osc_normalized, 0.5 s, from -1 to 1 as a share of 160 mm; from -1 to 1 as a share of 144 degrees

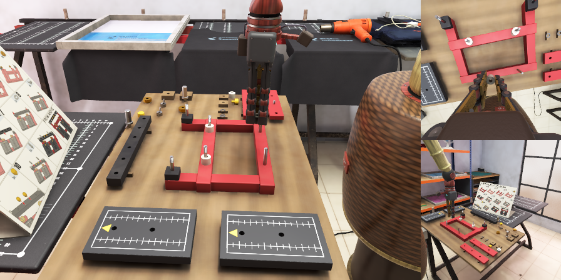R 413 45 143, 0 -1 -100, 0 -100 1, 19. Camera 370 729 461, 18 -85 -50, -98 -21 -1

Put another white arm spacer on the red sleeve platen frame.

[-0.139, 0.246, -0.049, -0.001, 0.000, 0.000, 0.79]
